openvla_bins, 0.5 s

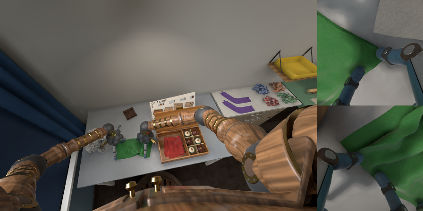R -120 311 1115, -10 56 82, -99 -1 -12, 38, tips 0 -30 180, 146 0 158, 0 27 179, -146 0 158. L -358 324 1110, -2 56 83, -100 4 -5, 37, tips 0 28 179, 146 0 158, 1 -28 179, -146 0 157. Base. Camera 1125, 0 -56 -83

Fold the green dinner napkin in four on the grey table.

129 118 102 128 127 127 47 128 130 127 128 128 128 128 128 128 128 128 128 132 125 105 128 127 126 48 128 128 128 128 128 128 127 128 128 128 128 128 128 128 128
